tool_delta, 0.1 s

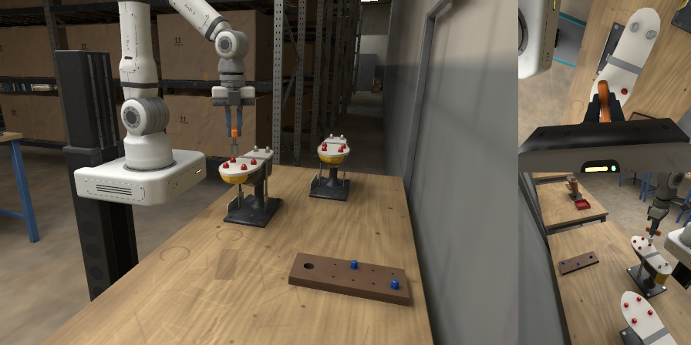R -68 175 920, 0 100 0, 99 0 12, 15. Camera 442, 0 30 95, 100 0 0

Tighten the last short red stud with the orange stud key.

R497507500500500447485
